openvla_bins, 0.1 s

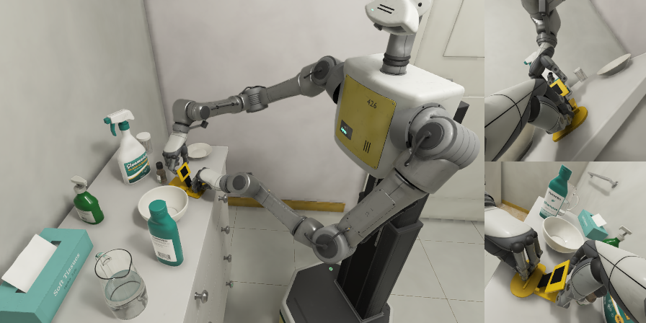R -237 34 1193, 8 83 56, -48 52 -71, 8, tips 17 33 122, 18 68 123, 7 47 80, -11 43 71. L -162 99 1195, -49 51 71, 73 68 1, 0, tips 19 -50 132, 26 -56 136, 6 -47 132, -11 -51 131. Camera 984, -2 -81 -59

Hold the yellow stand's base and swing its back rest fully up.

127 127 128 128 128 128 60 127 124 128 128 132 128 128 128 128 128 128 128 128 128 129 128 128 128 0 128 128 128 128 128 128 128 128 128 128 128 128
